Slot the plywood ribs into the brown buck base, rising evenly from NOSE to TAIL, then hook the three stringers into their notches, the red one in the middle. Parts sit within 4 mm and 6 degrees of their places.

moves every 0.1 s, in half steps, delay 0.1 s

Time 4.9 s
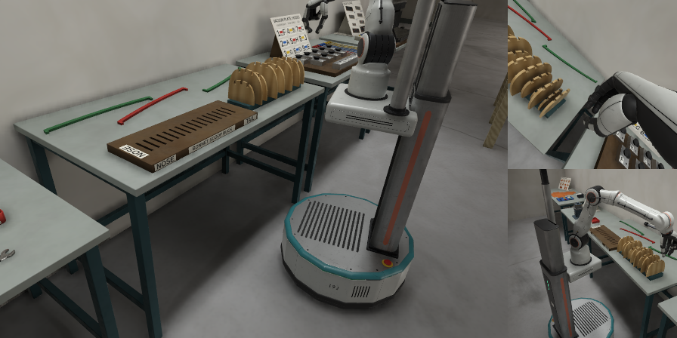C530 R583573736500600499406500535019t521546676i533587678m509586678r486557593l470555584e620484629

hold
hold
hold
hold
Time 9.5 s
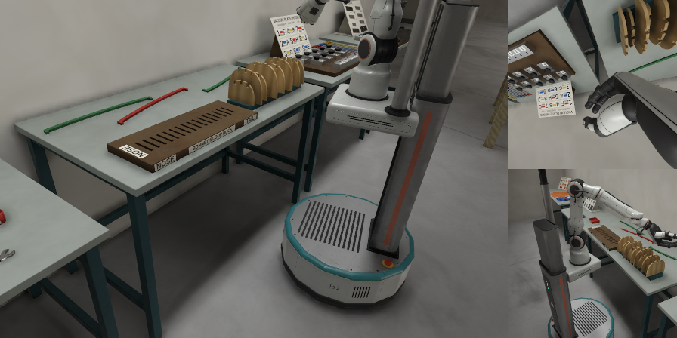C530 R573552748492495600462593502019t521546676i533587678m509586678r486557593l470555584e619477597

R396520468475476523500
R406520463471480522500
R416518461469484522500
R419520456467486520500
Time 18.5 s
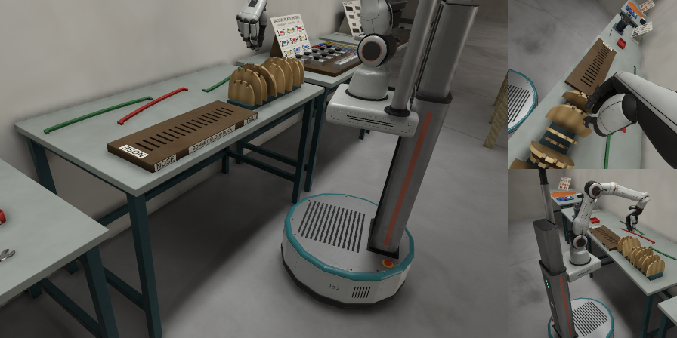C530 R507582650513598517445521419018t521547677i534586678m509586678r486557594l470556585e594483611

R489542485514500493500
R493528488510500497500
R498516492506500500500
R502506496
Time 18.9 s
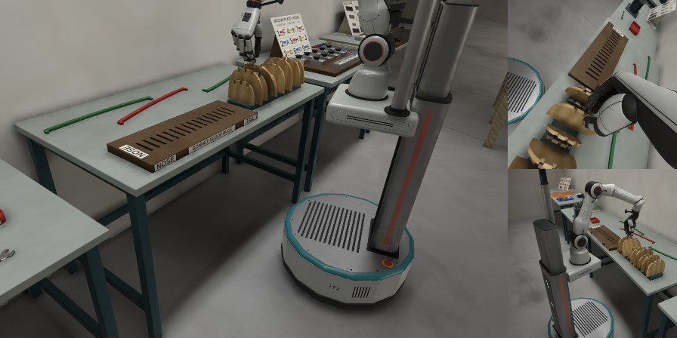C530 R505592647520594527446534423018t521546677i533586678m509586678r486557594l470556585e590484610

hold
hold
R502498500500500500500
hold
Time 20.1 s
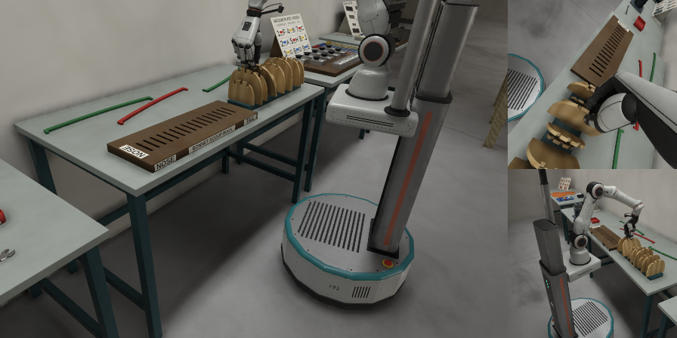C530 R506600648520594529447535423005t522553677i534580678m509579679r486557594l470556585e588485611

Rt500504498i500498499m500497498
Rt501511496i499497498m499495497r500500497l500500497
Rt501517495i499496497m499492497r500500496l501500496
R502496498t501518495i498494498r500500496
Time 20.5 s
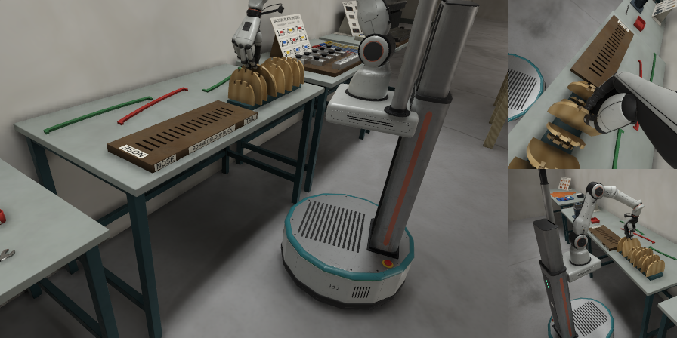C530 R506600648520594529447535423004t522553677i534579678m509578678r486557592l470556583e588485611

R502484498t501516495r500500496l501501496
R502468500i498493498m499491496r500500496
R502454500i499492497r500501496l501501497
R502442500r500501496l500501497
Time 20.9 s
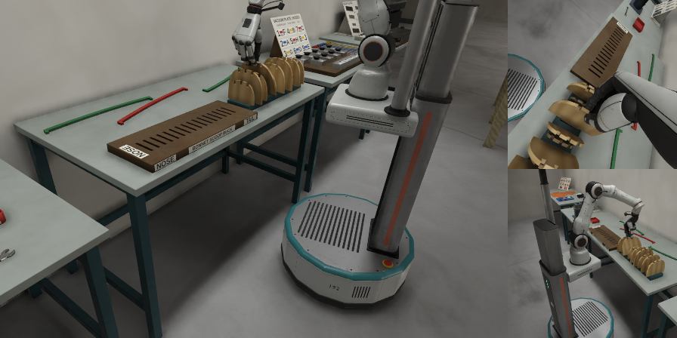C530 R506596648520594529447535423003t522555677i533579678m509578679r486557587l470557579e589484610

R500426500
R502412500r500501496l500501497
R502400500
R502398498r499501497l500501497
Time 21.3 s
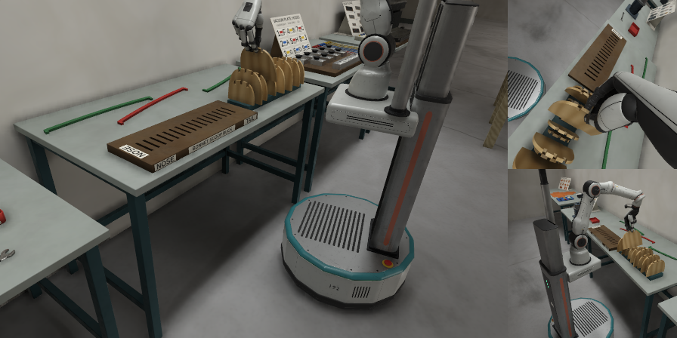C530 R506576648519594529447535423002t522555677i534579678m508578678r486558582l470558575e594482607

R497404490
R491416480r499502498l500501498
R482432467500500500500
R475454453498500500500
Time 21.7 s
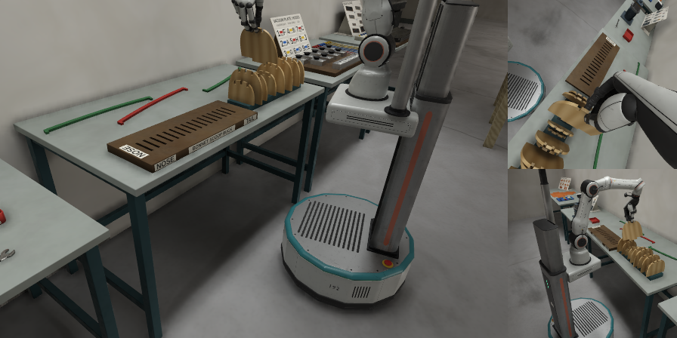C530 R504559645519594529447534423002t522555677i534579678m508578678r486559580l469559573e596481606

R466476436496500500500
R458494422496500502500
R455514416496500504500
R455528416496500504500
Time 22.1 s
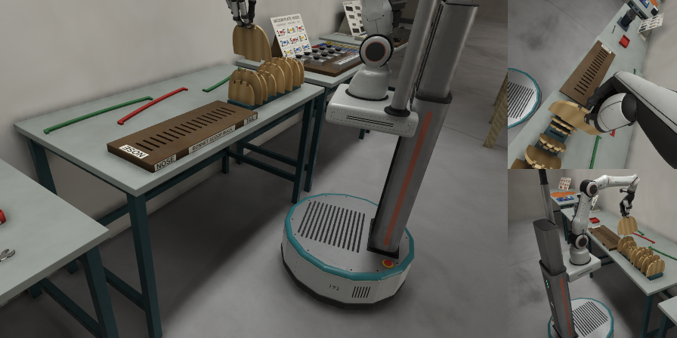C530 R496555630518595527447532422002t522555677i534579678m508578678r485560580l469560572e594481603

R457544418494500504500
R462556426
R462562428496500504500
R462560428494498506500
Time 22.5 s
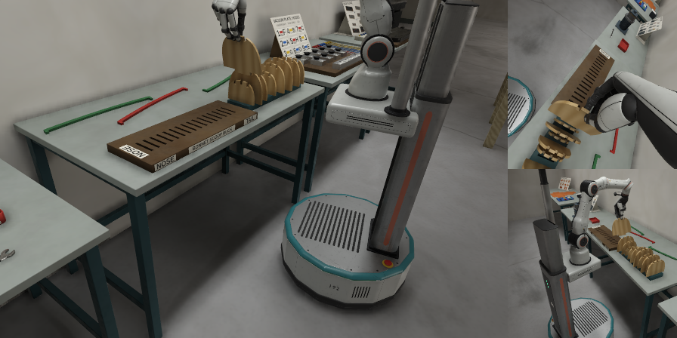C530 R485568609516596524446529421002t522555677i534579678m508578678r485560580l469560572e588483600

R466558434494498506500
R469554440494500506500
R475546451492500508500
R484538463493498510500
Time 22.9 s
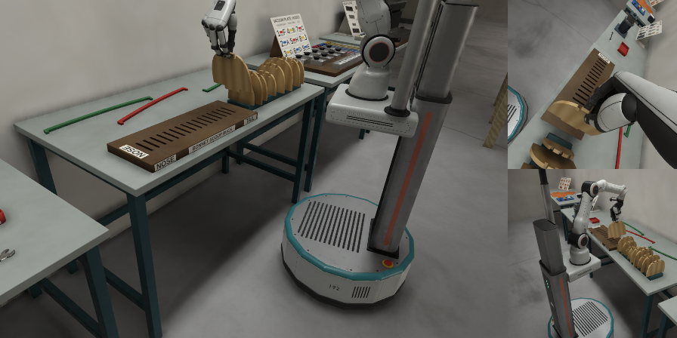C530 R478579597514597521446525420002t522555677i534579678m508578678r485560580l469560572e583485598

R493530478491498511500
R497524488493498510500
R495528488502500504500
R495534480514500497500
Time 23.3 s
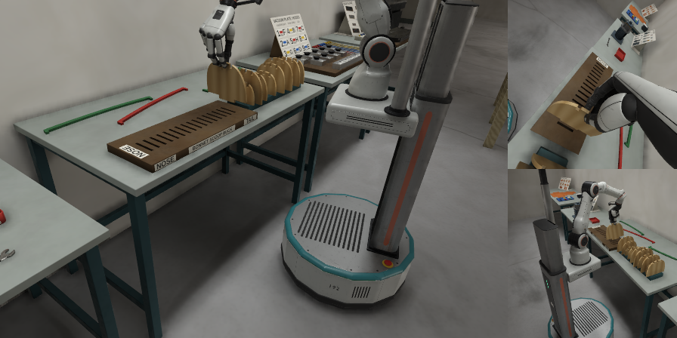C530 R475586592508598517446518418002t522555677i534578678m508578678r485560580l469560572e582485597

R493536476520500493500
R493532476520500493500
R495522482516500495500
R497514488512500497500
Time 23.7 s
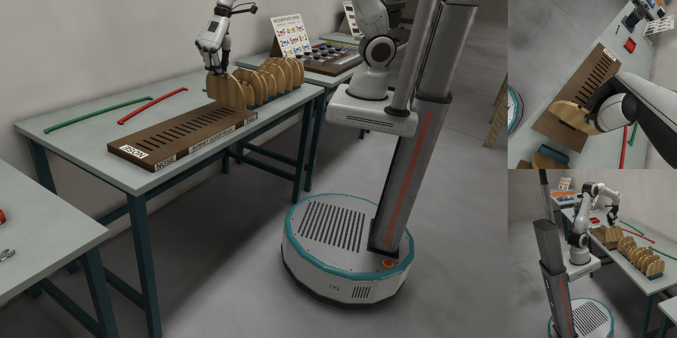C530 R474594587514595530447532422002t522555677i534579678m508578678r485560580l469560572e577488594

R500504496
hold
R504498502
hold
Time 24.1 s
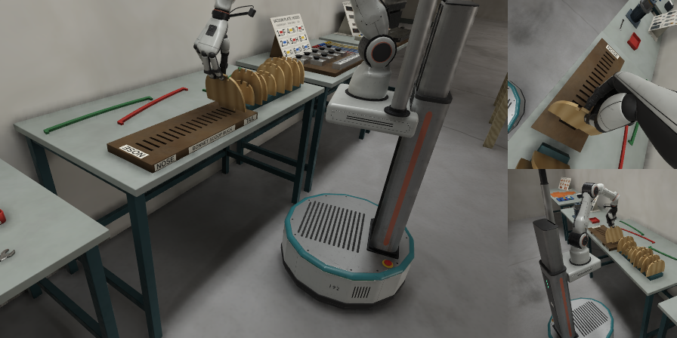C530 R473596586514593533447536423002t522555677i534578678m508578678r485560580l469560572e575489592

hold
hold
hold
hold
hold
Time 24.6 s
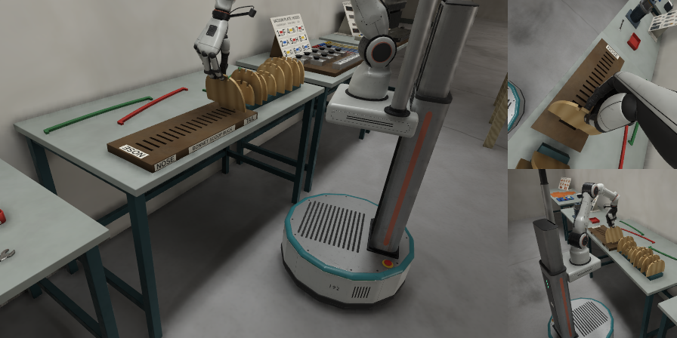C530 R473596586514593533447535423002t522555677i534578678m508578678r485560580l469560572e575489592

hold
R502500504502500498500
R502504504506500498500
R502508504510500497500
R504506504510498497500
R504504504
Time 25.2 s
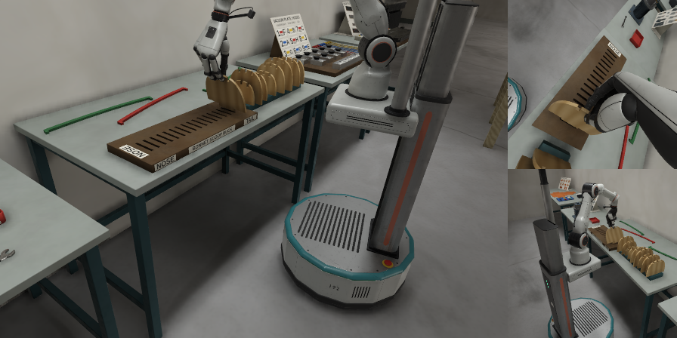C530 R473597587516592537448539424002t522555677i534578678m508578678r485560580l469560572e574490592

R502504502502500500500
R502506500
R502506500
R504504500
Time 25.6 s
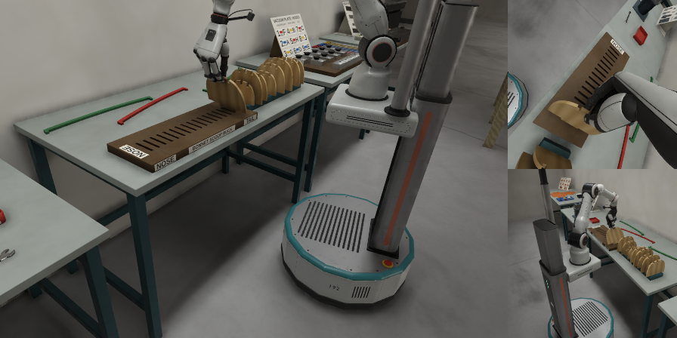C530 R473599587516591539448542425002t522555677i534578678m508578678r485560580l469560572e573490591

R504504502
R502496502
hold
hold
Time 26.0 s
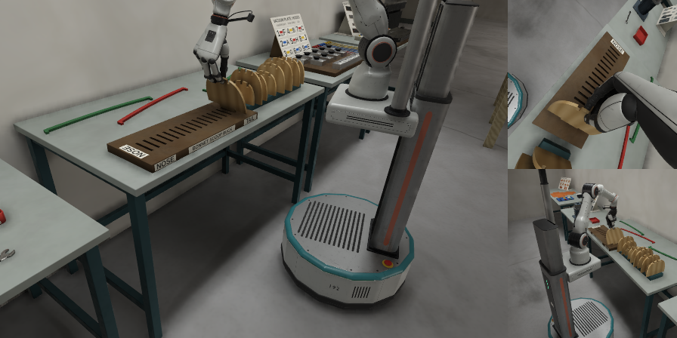C530 R473599587516591539448542425002t521555677i534578678m508578678r485560580l469560572e573490591

hold
hold
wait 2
R504496502498500502500
R506494502496500502500
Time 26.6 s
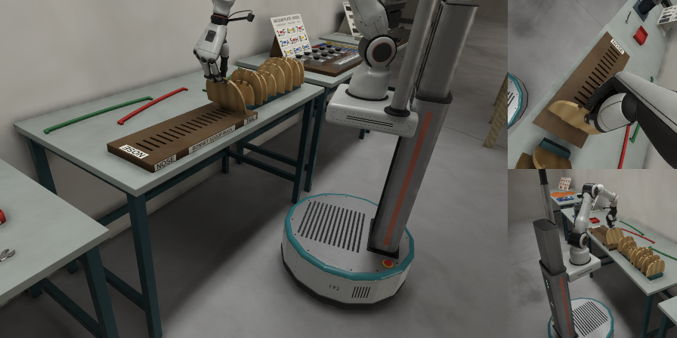C530 R473599587516591539448541425002t521555677i534578678m508578678r485560580l469560572e573490592

R508494504490500505500
R508494508488500509500
R511494511488500509500
R513494509490500507500
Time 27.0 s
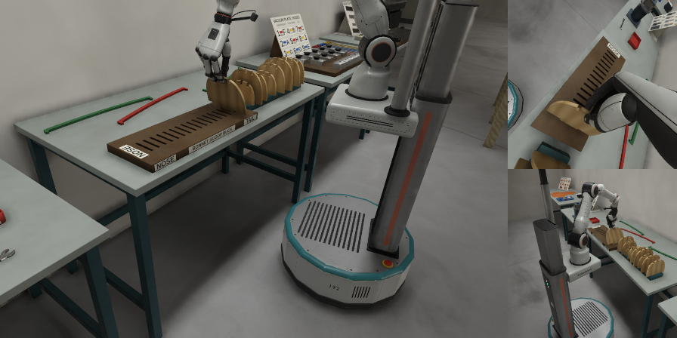C530 R475599588511594532446532422002t521555677i534578678m508578678r485560580l469560572e577488594

R511496509494500504500
R511496509494500504500
R513496509492502504500
R513494511492502504500t500515495i498492497m500492496r500501499
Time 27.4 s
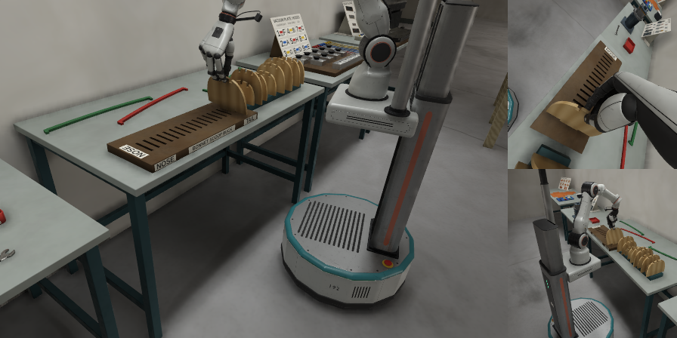C530 R476599590508596528445527421002t521555677i534578678m508578678r485560580l469560572e579487595

R513496511492500504500
R509498512492500502500
R509498512492500502500
R511498511492500502500
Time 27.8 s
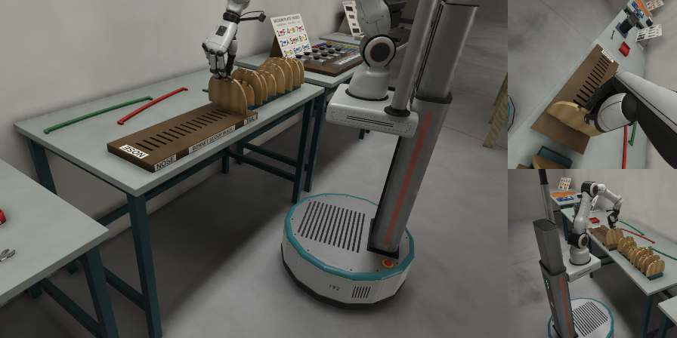C530 R477598592505597522444521420002t521555677i533578678m509578678r486561579l469560572e582485596

R511498511492500502500
R507500514492500500500
R505502512494500498500
R505502512494500498500
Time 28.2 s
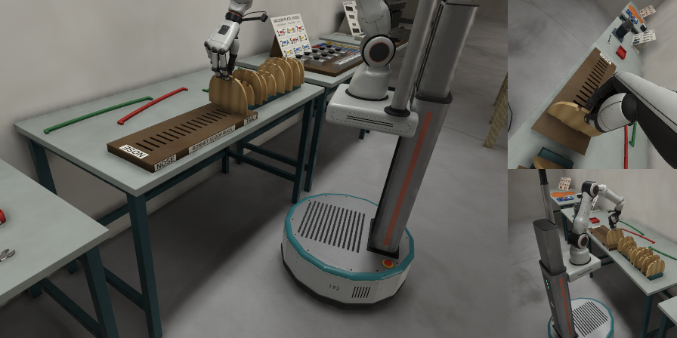C530 R479599594504599516444515418002t521555677i533578678m509578678r486561579l469560572e582485599

R505500514494500500500
R503500514492500500500
R503502512
R503502512494500500500
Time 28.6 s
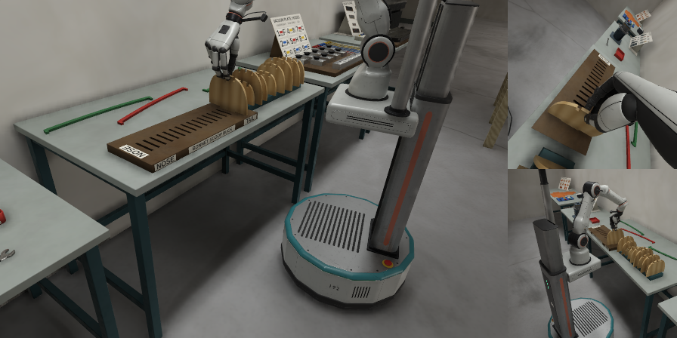C530 R479599597504599511444512418002t521555677i533578678m509578678r486561579l469560572e582486600

R505502512494500500500
R505504514496500500500
R507502512496500502500
R509500510496500502500
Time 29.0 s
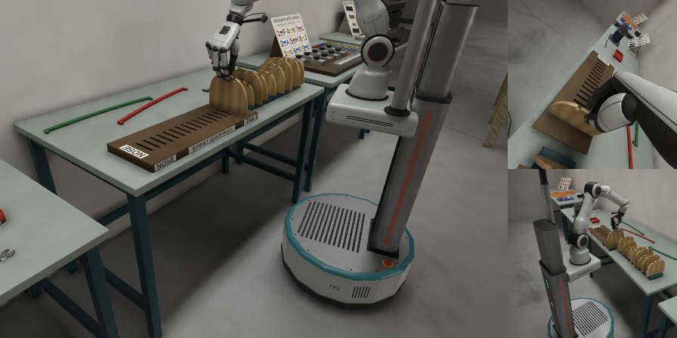C530 R479600599504600508444508417002t521555677i533578678m509578678r486561579l469560572e580487602

R509500510494500502500
R506502508496500502500
hold
hold
